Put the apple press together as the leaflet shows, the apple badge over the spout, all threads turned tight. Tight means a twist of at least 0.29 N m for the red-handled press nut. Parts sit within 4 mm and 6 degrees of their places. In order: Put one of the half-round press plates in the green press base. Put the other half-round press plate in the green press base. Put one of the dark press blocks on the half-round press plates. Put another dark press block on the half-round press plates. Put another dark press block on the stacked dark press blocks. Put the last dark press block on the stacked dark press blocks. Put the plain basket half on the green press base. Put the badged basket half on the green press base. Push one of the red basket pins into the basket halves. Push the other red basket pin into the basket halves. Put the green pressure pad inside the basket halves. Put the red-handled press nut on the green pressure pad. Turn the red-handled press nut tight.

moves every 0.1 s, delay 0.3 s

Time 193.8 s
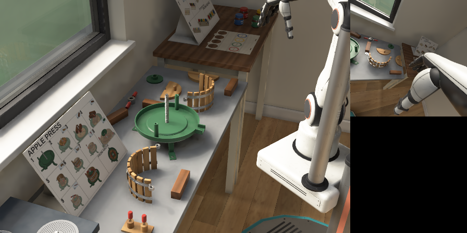C533 R605683693501600500439500580137t521485675i530648677m506649678r482650673l460647646e631622567

hold
R500501500
R500506500e500506500
R500513499e500514500
R500518499e500520500
R500522500e500521500
R500527500e500521500
R501525500e500521500
R501521500e500521500
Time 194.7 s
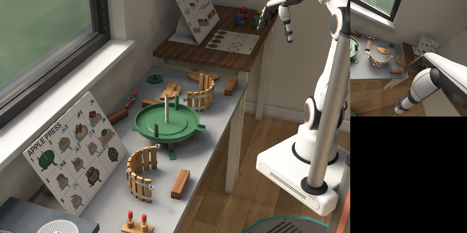C533 R605688693501600500439501579137t521485675i530648677m506649678r482650673l460647646e631628567

R500518500e500521499
R500520499e500521499
R500519499e500520500
R500520500e500520500
R500519500e500520500
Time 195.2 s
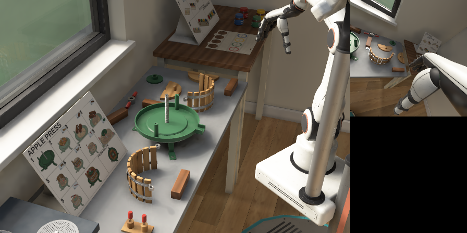C533 R605701693501600500439501580137t521485675i530648677m506649678r482650673l460647646e631639567

R501521500e500521500
R501520500e500521500
R500520500e500521500
R500520500e500521500
R500518500e500521500
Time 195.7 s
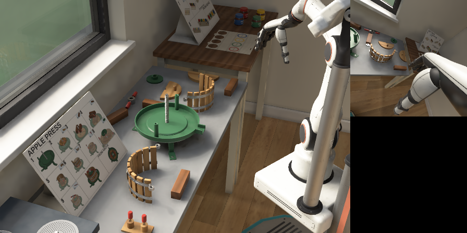C533 R605713693501600500439501579137t521485675i530648677m506649678r482650673l460647646e631650567

R500513499e500520500
R500506499e500512500
hold
hold
hold
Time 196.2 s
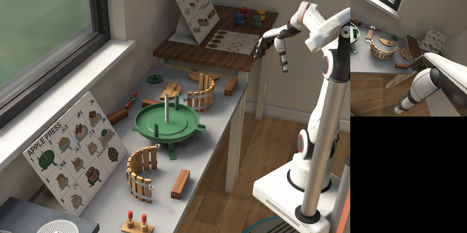C533 R605723693501600500439501580137t521485675i530648677m506649678r482650673l460647646e631662567

hold
hold
B504498500
B515493500
B529486500
B540480500
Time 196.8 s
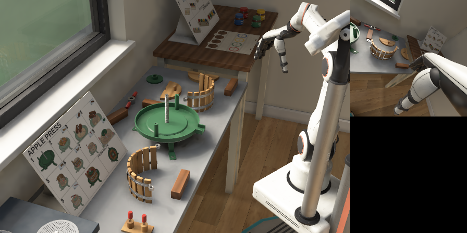C533 R605723693501600500439501579137t521485675i530648677m506649678r482650673l460647646e631663567

B546477500
B549475500
B546477500
B539481500
B526488500
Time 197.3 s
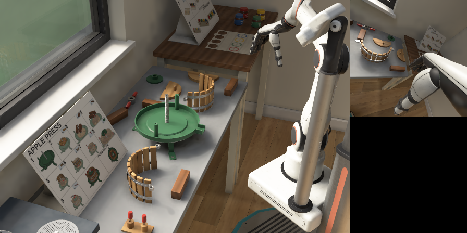C533 R602723711501600500439500580137t521484675i530648677m506649678r482650673l460647646e628663585

B512494500
hold
hold
hold
hold
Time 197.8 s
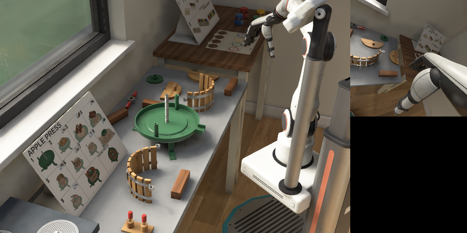C533 R598723731501600499439501579137t521484675i530649677m506649678r482650673l460647646e624663605

hold
hold
hold
Ri498500500m500482499r500493501l500499500
Ri495500500m500444486r500461498l502479508
Ri493500499m502420452r502416467l507436502
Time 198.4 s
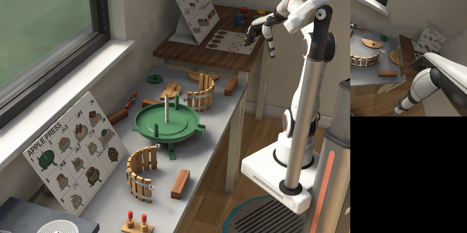C533 R598723730501600500439501579137t521484675i530648677m506649678r482650673l460647646e624663604

Ri494500499m503435432r503418431l510412468
Rm503469444r502453431l507433435
Rr501489455l503473440
Rr501500485l500499468
Rm500500498r501499494l501500494
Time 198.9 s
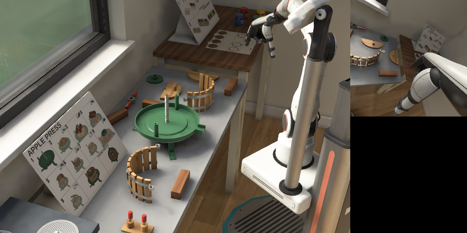C533 R598723730501600500439501580101t521484675i522648676m508564621r485559623l468566634e624663604

Rr501500497l501500497
hold
hold
hold
hold
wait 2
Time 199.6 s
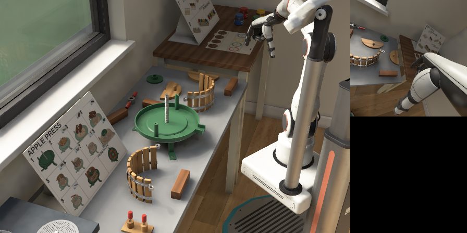C533 R598723730501600500439501580100t521484675i522648676m509562605r486557594l470555586e624663604

hold
R498495501500504500500t500504501i500497501
R494491503500509500500
R487493506500516500500
R480500510500521500500t500504500i500492501
R476506513500522499500t500509500i500487501
R474510514500522499500t500513500i500485501
R471514515501521500500t499513500i499487500
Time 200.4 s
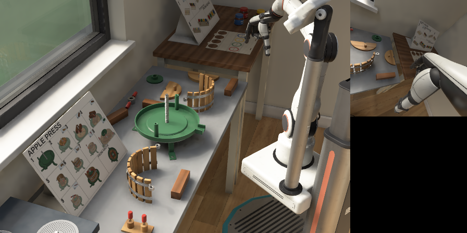C533 R594721732501600499455501589095t522488676i522645677m509562605r486557594l470555585e625663603

R469517516502521500500t499513500i499487500
R467520517501522500500t500514500i500488500
R463524519501523500500t500513500i500487499
R461529520501523500500t500511500i500488492
R460531521501524500500t500509495i500488485
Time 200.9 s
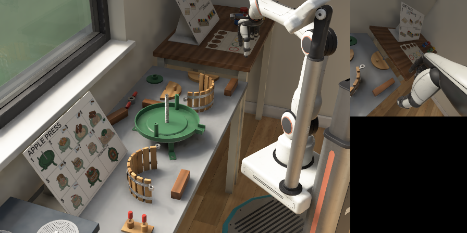C533 R579727740501600499496501600065t521507676i521623678m509562605r486557594l470555585e626662612

R460533521500524500500t500510489i502488481
R460534521500524500500t501509485i503490486
R462534520500524499500t500504490i502490493
R465534519500524499500t501505489i501492498
R469533517500523500500t502509492i500495500
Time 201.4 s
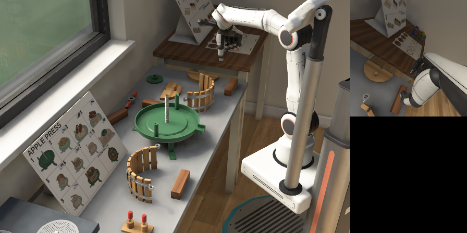C533 R557743752500600499541501591036t521525669i523602660m509562605r486557594l470555585e611664635

R473531514501522500500t502512494i500497500
R475530513501522500500t502510498
R479530511500520500500t499497502i500498499r500500499l500501499
R484528509500517501500t500502498i501491497m500500497r500500497l501501497
R490522506500512501500t500501499i500499500m500500501r499500500l501500499
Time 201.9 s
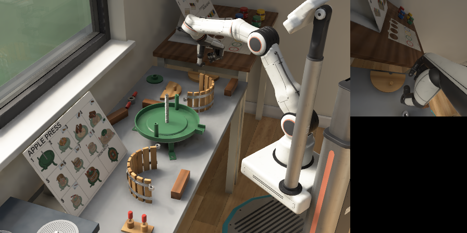C533 R539761762501600500577499564019t524538655i524593656m509562605r486557594l470555585e587681659

R496515503500507501500t501505498i500498500m500500501r499500500
R499507501500504501500t501502500i499504501r500500502l500500501
Ri500502501
hold
hold
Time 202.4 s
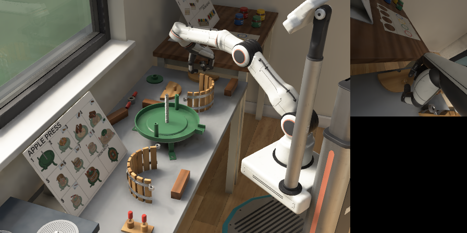C533 R532774765500600500591500542014t524541654i525590656m509562605r485557593l470555584e574700671

hold
hold
R502499499
hold
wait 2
R502503501500500499500
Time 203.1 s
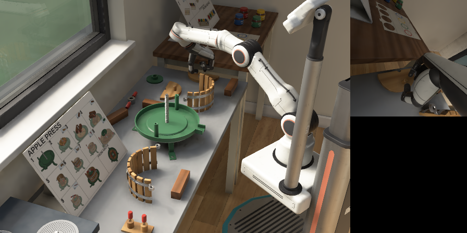C533 R532774765500600500591500542014t524542654i525592657m509562605r486557594l470556584e574701671

R502508502
R502513502
R502514500501499500500
R501512499
R500508499500500500500
R501503500
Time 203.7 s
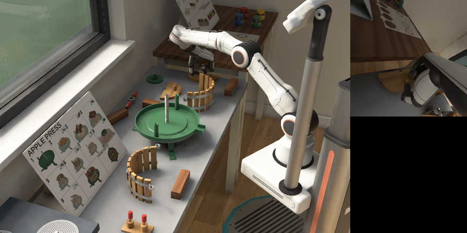C533 R533778766501600500591499542014t524542654i525592657m509562605r486557594l470556584e574702672

hold
Rt500503501i500497500
Rt500505501i500495500
Rt500505500i500495500
Ri501494500
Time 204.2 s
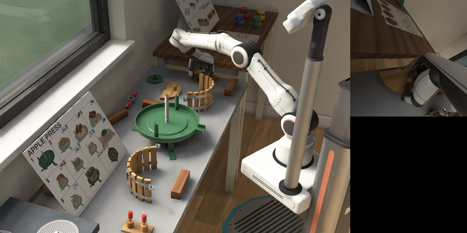C533 R533781766501600500591499542014t524542654i525592657m509562605r486557594l470556584e574702672

Rt500502500i501494500
Rt500502500i501494500
Rt500502500i500494500
Rt500504500i500499500
Rt500501499i500497498
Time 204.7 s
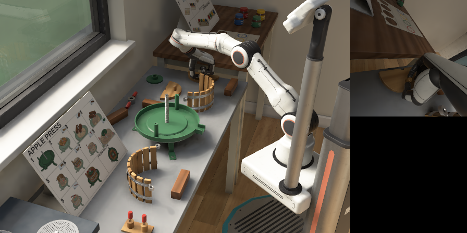C533 R533781766501600500591499542004t525547655i526584657m509562605r486557594l470556584e574702672

Rt500504497i501494496m500500497r500501497l500500498
Rt501507496i502490495m500499495r500500496l501500496
Rt501509496r500500496l501501496
Rt501510497i502491496m500500495r500500496l501501496
Ri501491496m500500495r500500496l501501496
R500498500r500500496
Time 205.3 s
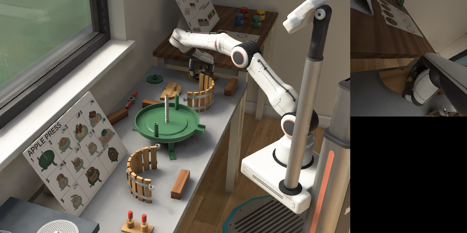C533 R533782766501600500591499542001t525549654i526580656m509561602r486557591l470556582e574702672

R500492500t501509496m500500496r500501496l500501497
R501487499m500500496r500501496l500501497
R501484499
R501486499i502490495m500501496r499501496l500501497
R501491500
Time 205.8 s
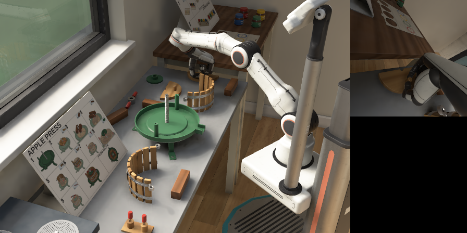C533 R533780766501600500591499542000t524549654i526580657m509561595r486558585l470557576e573703672

hold
Rm500502498r500502498l500501499
R501499499
R501497499
R500491498500498500500
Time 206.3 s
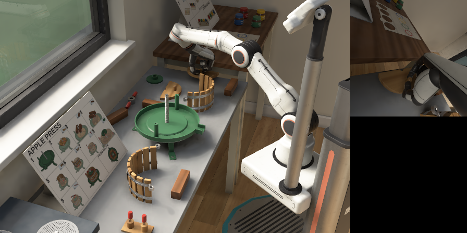C533 R533775766501600500591499542001t524549654i526580657m509562590r486558581l469559573e574702672

R500483495500496500500
R499473488500493500500
R497465479501491500500
R495461468501487500500
R493462460500483499500
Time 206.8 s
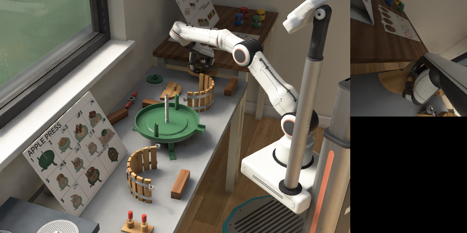C533 R532771765501600500589499546002t524549654i526580657m509564589r486560579l469560572e575699670

R492463454500481499500
R491466452500482500500
R491469450500484500500
R491471448500485499500
R490473448500485499500
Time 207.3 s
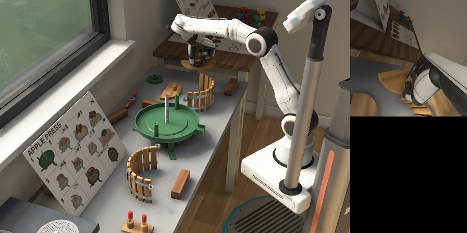C533 R528751744502600502571498570002t524549654i526580657m509564589r486560579l469560572e584679652

R491475448500486500500
R491476447499486500500
R490477446499486500500
R490479445499486500500
R490480444499485500500
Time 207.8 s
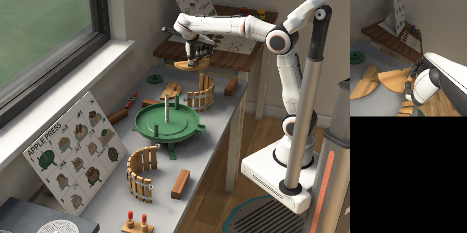C533 R523737716502600504548496588002t524549654i526580657m509564589r486560579l469560572e599667632

R490482445499485500500
R490483443499485500500
R490486443499485500500
R490488444499484500500
R490490444499483500500
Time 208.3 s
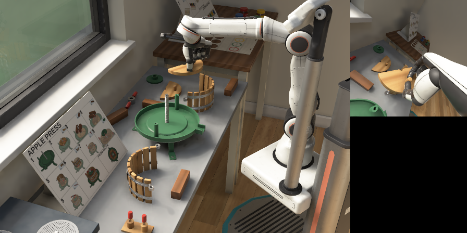C533 R517726685501600505521494598002t524549654i526580657m509564589r486560579l469560572e612663621

R490493443499482501500
R489498443499479501500
R490506446498477501500
R492521454498479501500
R494536467499483501500
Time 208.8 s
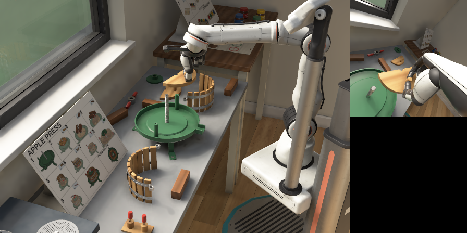C533 R511721654499600507488493599002t524549654i526580657m509564589r486560579l469560572e623662617

R497549483498490501500
R499554495498497501500
R501552500
R501544501
R501532502
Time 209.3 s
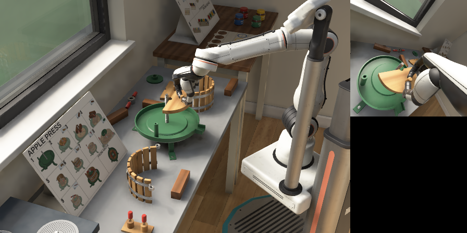C533 R508740635498600507459493591002t524549654i526580657m509564589r486560579l469560572e629662618

R500521502
R500508501
hold
hold
hold
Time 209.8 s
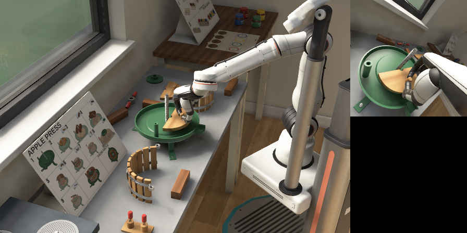C533 R507758635497600506459494591002t524549654i526580657m509564589r486560579l469560572e624662617

hold
hold
R501500501
hold
R501499501
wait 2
R498501502500500501500
R495504504500501502500
R495506504
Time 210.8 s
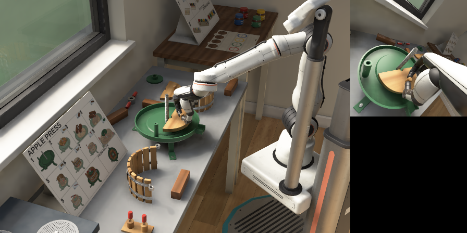C533 R507759636497600505459494591002t524549654i526580657m509564589r486560579l469560572e624662617

R496505504499501502500
R498505503
R500505501
hold
hold
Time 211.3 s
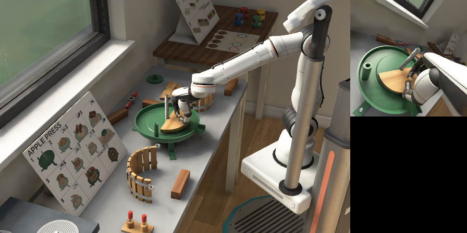C533 R505761637495600505461494592002t524549654i526580657m509564589r486560579l469560572e621662617

hold
hold
R500499501t501504498i501495497
Rt499500500i500499500
Rt500499500i500501500
R501499500t500499500i500502500
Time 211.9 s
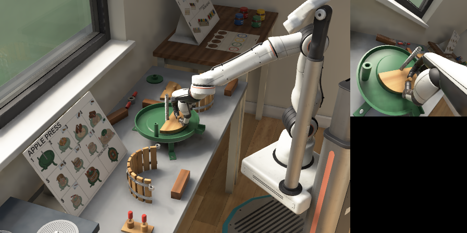C533 R504763637494600505461494592002t524549654i526580657m509564589r486560579l469560572e621662617

Rt501498500i500502500
Rt501497500i500503500
Rt500495500i499507499m500498506r500500504l501497503
Rt500497500i499506499m500497510r500498505l500498504
Rt499500500i499503499m500498512r500498510l501497508
Rt500501500m500500509r500498508l500500505
R501495500m500500503r500500505l501499503
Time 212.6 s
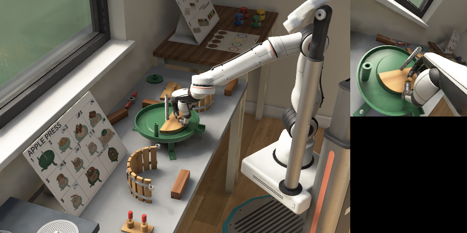C533 R504763637494600505461493592009t525545654i525585657m509564590r486560580l469559573e620662617

R502487500m500500503r500500503l500500502
R501477503500502500500t500498500i500502500m500500503r500500503l500500502
R500469509500505499500l500500502
R499468522499511499500t500498500i500502500r500499502l501500502
R499473538499518499500l501500502
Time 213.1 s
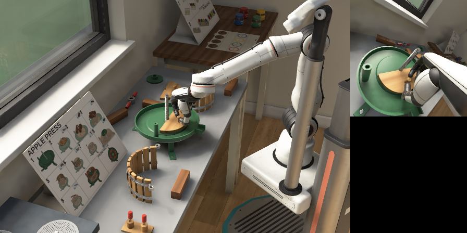C533 R504761637494600505461493592010t524544654i525589657m509561602r486558590l469557580e622662617

R498482551499521498500l501500502
R497491558499521498500l500499501
R497500560500519499500l500499501
R497505560500518499500
R498508561500518499500
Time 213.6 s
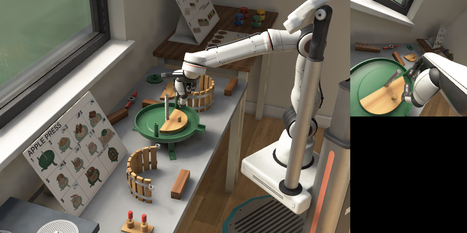C533 R504746652496600504484495599013t524542654i525591657m509561605r486557594l470556584e617662617

R498511560501517500500
R498514558501516500500
R498516559501516500500
R499518557501516500500
R499521557501517500500
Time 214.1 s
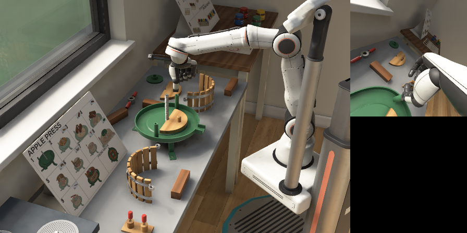C533 R502748684499600502518498598013t524542654i525591657m509561605r486557594l469555584e599665624

R499523555500517500500
R499525554500518500500
R499526547500518500500
R499526538501516501500
R500522526501512501500
